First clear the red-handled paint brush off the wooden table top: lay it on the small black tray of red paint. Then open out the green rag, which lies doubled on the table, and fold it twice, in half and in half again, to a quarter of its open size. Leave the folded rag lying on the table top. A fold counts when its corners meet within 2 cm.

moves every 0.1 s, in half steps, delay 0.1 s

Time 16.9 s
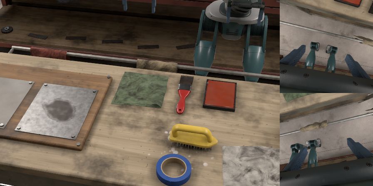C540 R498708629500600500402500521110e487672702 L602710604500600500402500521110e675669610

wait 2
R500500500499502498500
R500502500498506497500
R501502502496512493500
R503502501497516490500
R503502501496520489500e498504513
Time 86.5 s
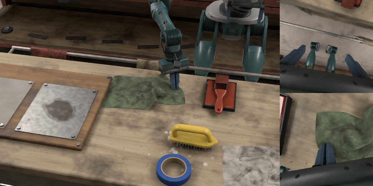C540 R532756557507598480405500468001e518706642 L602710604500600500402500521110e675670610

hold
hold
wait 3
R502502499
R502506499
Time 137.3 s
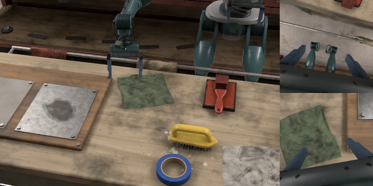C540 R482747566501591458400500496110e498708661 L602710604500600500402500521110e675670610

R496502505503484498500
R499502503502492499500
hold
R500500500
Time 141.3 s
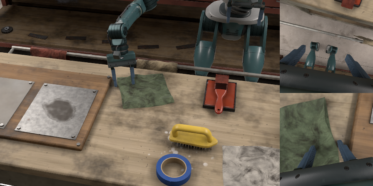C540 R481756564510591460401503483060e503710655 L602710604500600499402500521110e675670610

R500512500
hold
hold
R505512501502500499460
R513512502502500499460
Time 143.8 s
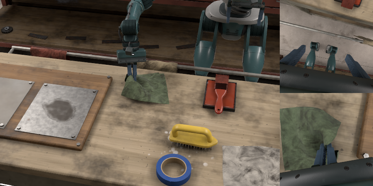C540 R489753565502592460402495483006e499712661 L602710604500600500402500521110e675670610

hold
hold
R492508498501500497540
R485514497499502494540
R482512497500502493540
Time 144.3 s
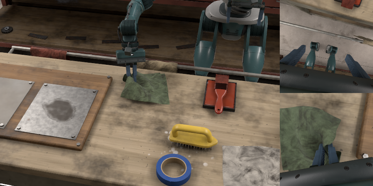C540 R488753565504592460402496483016e499712660 L602710604500600500402500521110e675670610

R483506498501500495540
R486500496
R485500497
R485500497
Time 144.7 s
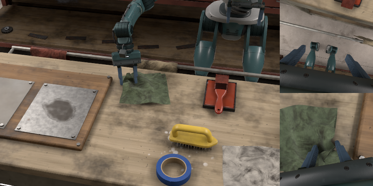C540 R485755564507591460401500483052e501712658 L602710604500600500402500521110e675670610

R485500497
R485500497
R486500499
R490500499
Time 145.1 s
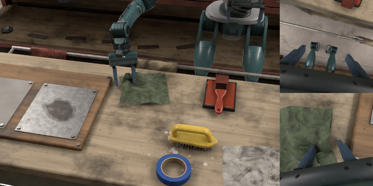C540 R482755564507591460401500483061e502711656 L602710604500600500402500521110e675670610

hold
hold
hold
hold
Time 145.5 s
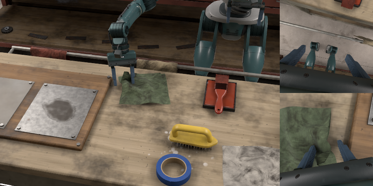C540 R481754564507591460401500483060e503710656 L602710604500600500402500521110e675670610

hold
hold
hold
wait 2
R503482498
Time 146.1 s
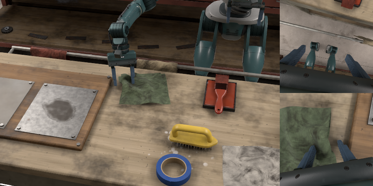C540 R481755564507591460401500483060e503710656 L602710604500600500402500521110e675670610

R508466498
R513460502502502499500
R515468510506504499500
R520480519514508501500
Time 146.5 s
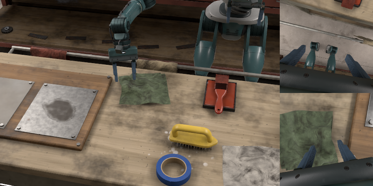C540 R483748564507592461401500484060e502708656 L602710604500600500402500521110e675670610

R523492528523512503500
R526498533527514503500
R526500533526514501500
R522502527520510502500
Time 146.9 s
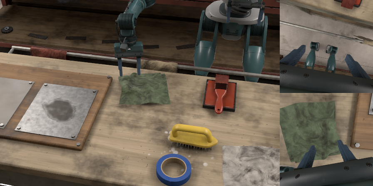C540 R487746570502597476400500493060e502706655 L602710604500600500402500521110e675670610

R514502517513506502500
R507500508507504500500
R502500503
hold
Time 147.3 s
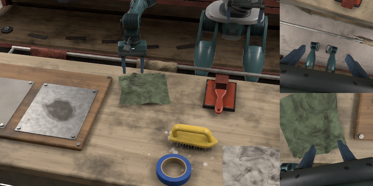C540 R490747573500599484400500497060e503706654 L602710604500600500402500521110e675670610

hold
hold
R499504498
R499508498
R498512497
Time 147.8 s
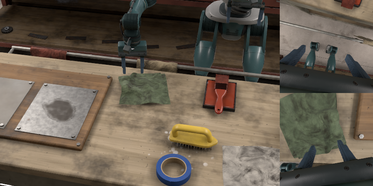C540 R490747573500599484400500497060e503706654 L602710604500600500402500521110e675670610

R498512497
R499512498
R499512498
R499512498
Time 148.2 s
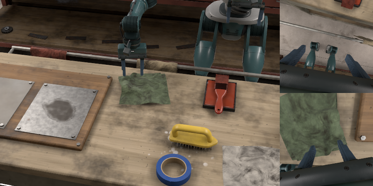C540 R490750572500599484400500497060e504706654 L602710604500600500402500521110e675670610

R498512497e500494500
R498512497e501494497
R497510499e501500497
R499510498
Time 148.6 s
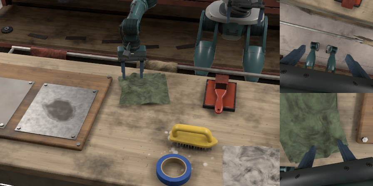C540 R489752572500599484400500497060e504706654 L602710604500600500402500521110e675670610

R499512498500498500500
R499512498
R499512498
R499510498
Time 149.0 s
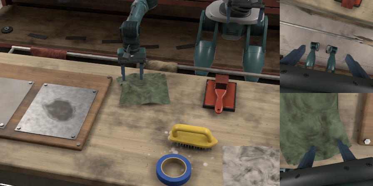C540 R489755571501599484400500496060e505707653 L602710604500600500402500521110e675670610

R499510498
R499512498
R500512500
R500500500
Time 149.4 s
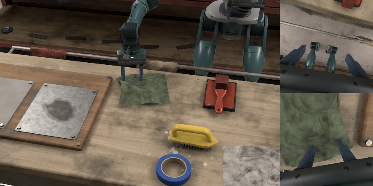C540 R489756571500599484400500496060e505708653 L602710604500600499402500521110e675670610

hold
hold
hold
hold
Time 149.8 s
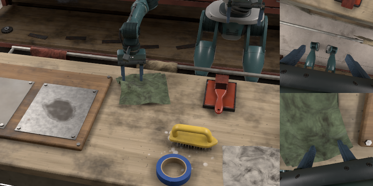C540 R489756571500599484400500496060e505708653 L602710604500600500402500521110e675670610

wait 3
R500502500
R500504500
R500506500
hold
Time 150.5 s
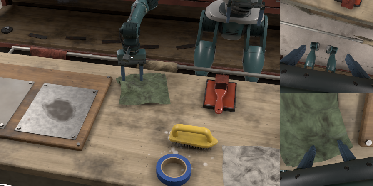C540 R489756571500599484400500496060e505708653 L602710604500600499402500521110e675670610

R500508500
hold
hold
hold
R500508500501500497500
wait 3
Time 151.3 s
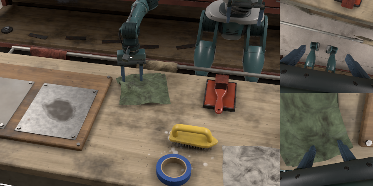C540 R489756571501599484400501496061e505708653 L602710604500600499402500521110e675670610

hold
R503508501502500499528
R509508499
R516508500
R516508500
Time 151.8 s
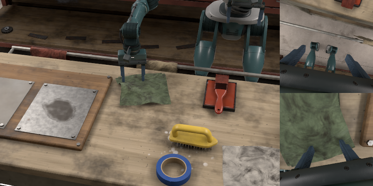C540 R490756571501599484400501496074e505708653 L602710604500600500402500521110e675670610

R513508502
hold
hold
R503508501
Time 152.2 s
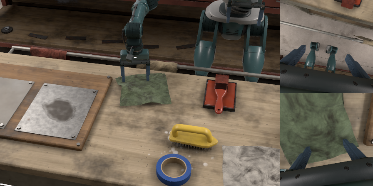C540 R492756571501599484400500496088e505709653 L602710604500600500402500521110e675670610

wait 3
R513508502501504497500
R526510501501508497500
R534510503501512497500
R539510503501512497500
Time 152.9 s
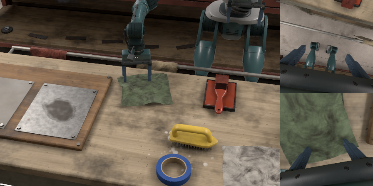C540 R495756571501599484400501499089e504709654 L602710604500600499402500521110e675670610

R540508502501512497500
R541508504501512497500
R541510504501514497500
R541508504501514497500
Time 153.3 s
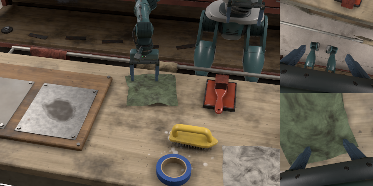C540 R502756572499599483400501508089e504711655 L602710604500600500402500521110e675670610

R542508501501512497500
R542508501502512496500
R541510504502514496500
R541510504501514497500
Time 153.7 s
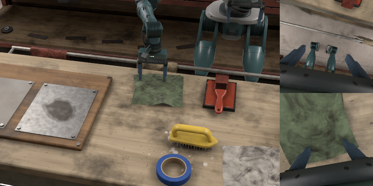C540 R510756572498599484401501517089e504712655 L602710604500600500402500521110e675670610

R539510503501512497500
R533510502501510497500
R522508501
hold
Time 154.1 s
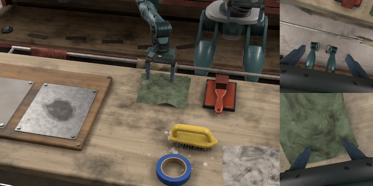C540 R517756573496599484403501526089e505713654 L602710604500600499402500521110e675670610

hold
R500484500
R504468500
R523460496502500499500
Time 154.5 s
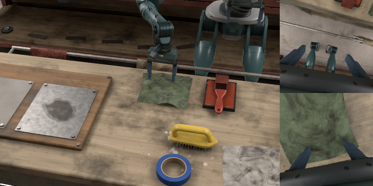C540 R519755573496599485404501526089e506713654 L602710604500600500402500521110e675670610

R546464497504498500500
R567478492505496501500
R582494490505494501500
R585502491507494500500
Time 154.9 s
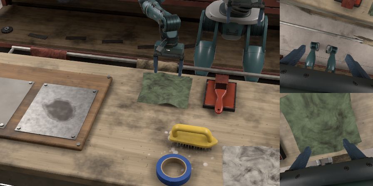C540 R527748572497599487403500525089e509710649 L602710604500600500402500521110e675670610

R577502490507496500500
R554510494505498501500
R530518497
R509516499
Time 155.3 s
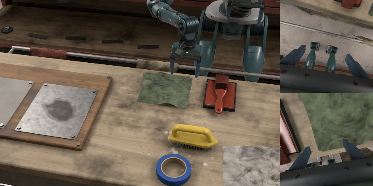C540 R542749570496600491402498522089e518710643 L602710604500600500402500521110e675670610

hold
hold
hold
R500502500500500500478
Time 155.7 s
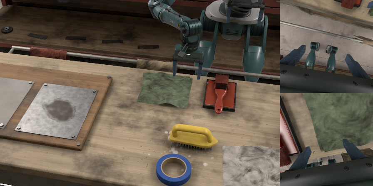C540 R544751570496600491402498522089e519711643 L602710604500600500402500521110e675670610

R498506501
R498510501
R496510500
R496512500501498502500
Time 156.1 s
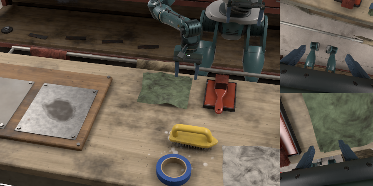C540 R543752570496600491402498522067e518712643 L602710604500600500402500521110e675670610

R496512500
R498512501
R498510501502500499500
R498510501
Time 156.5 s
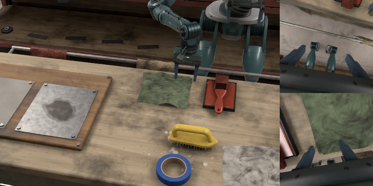C540 R543754570495600492402497521067e518713643 L602710604500600500402500521110e675670610

R500510500
R500512500501500502500
R500512500
R500512500
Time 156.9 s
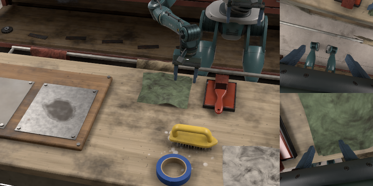C540 R542756570495600493402497521067e519714643 L602710604500600500402500521110e675670610

R500500500
hold
hold
hold
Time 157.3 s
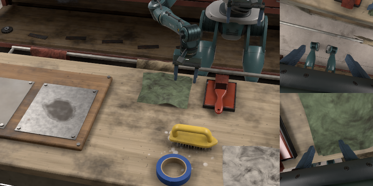C540 R542756570495600493402496521067e519714643 L602710604500600500402500521110e675670610

hold
hold
R500502500
R500504500
R500506500
R500508500
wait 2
R498508501500500500476
R492508502
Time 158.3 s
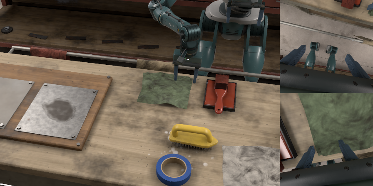C540 R542756570495600493402497521066e519714643 L602710604500600499402500521110e675670610

R486508503
R486508503500500500500
R489510501
hold
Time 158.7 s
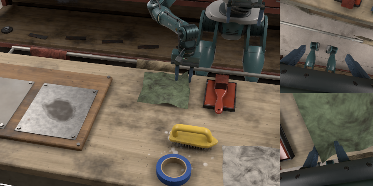C540 R540756571494600492402496521042e518714644 L602710604500600500402500521110e675670610

R494510501
hold
hold
R490510503501500502460
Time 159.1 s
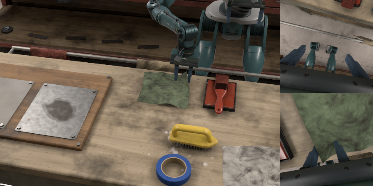C540 R540756571494600492402496521042e517714644 L602710604500600499402500521110e675670610

R482510505502500503490
R480510505502500503490
R481510504501500502490
R481510504501500502490
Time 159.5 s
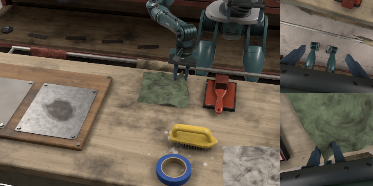C540 R537756571492599493402494521027e517714644 L602710604500600499402500521110e675670610

R488510502501500502490
R492510502501500502490
R497510502502500499493
R497510502502502499494
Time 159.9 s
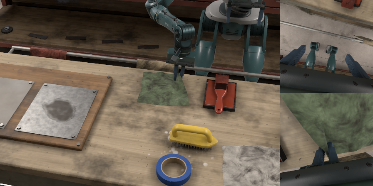C540 R535756572491599493402493521009e516714645 L602710604500600499402500521110e675670610

hold
hold
hold
R498510501500500500490
hold
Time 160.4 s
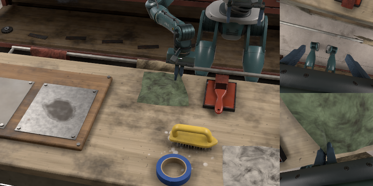C540 R535756572491599493403493522005e516714645 L602710604500600499402500521110e675670610

R494500501500500493500
R492488502498500485500
R489474501495500475500
R489464504492500470500
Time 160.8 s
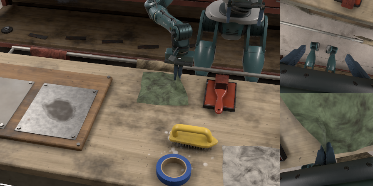C540 R534755572496600493402498522004e514714646 L602710604500600500402500521110e675670610

R484466504493500467500
R483472503493500463500
R479476503493500463500
R475478505493500463500
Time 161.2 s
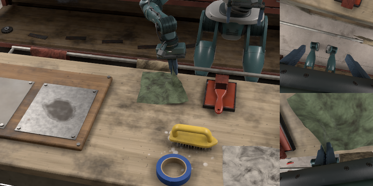C540 R531749573519597488405521521004e509714651 L602710604500600500402500521110e675670610

R473484506493500463500
R473488506490500462500
R472494507491500464500
R469498506492500466500
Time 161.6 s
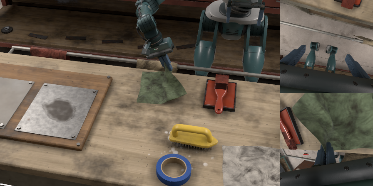C540 R526745574544588482414547519004e505717656 L602710604500600500402500521110e675670610

R467506507494500469500
R466514508496500472500
R470518508497500479500
R480516505497500486500
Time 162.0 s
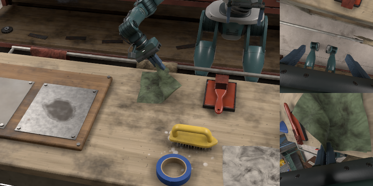C540 R519746575563574478427566516004e503719658 L602710604500600500402500521110e675670610

R489510501
R496504500499502498500
hold
hold
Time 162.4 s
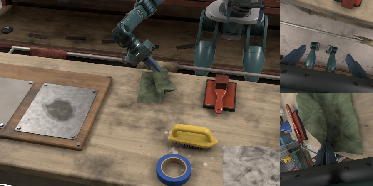C540 R516748576568570477432571515004e503720659 L602710604500600500402500521110e675670610

hold
hold
hold
hold
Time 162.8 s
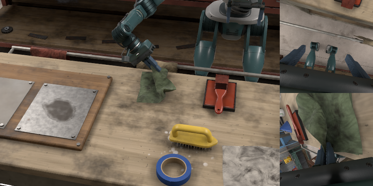C540 R516748576568570476432571516004e503721659 L602710604500600500402500521110e675670610

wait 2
R498498501498500492500
R494496501494502485500
R489494501491506475500
R488492502488510470500
